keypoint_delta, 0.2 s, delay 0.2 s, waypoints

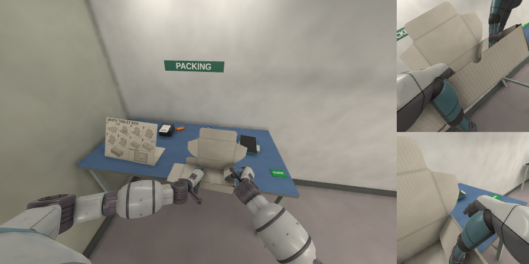R 231 683 515, -30 76 57, 86 -5 52, 119, tips 22 -10 151, 30 129 153, 6 131 154. L 12 758 513, 17 92 35, -38 39 -84, 116, tips 23 9 151, 30 -125 155, 6 -130 155. Base. Head 17 36. Camera 1551, 0 58 81, 100 0 0

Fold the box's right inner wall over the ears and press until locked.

R499501502505501502497501497t496502500i500500500m500500500 L500509503501492503490515480t500500500i500513503m500504501 B500500500 E498501
